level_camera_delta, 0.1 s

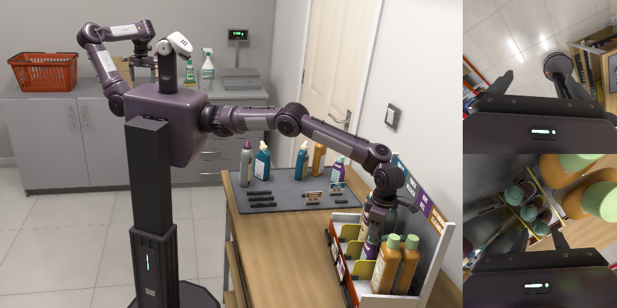R 481 751 950, 2 100 5, -55 5 -84, 48. L -427 546 1862, 0 100 0, 93 0 -37, 110. Base. Camera 959, 2 45 89, 100 -3 0

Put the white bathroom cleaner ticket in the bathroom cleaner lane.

R497475501499499500500 L500500500500500500500 B500500500
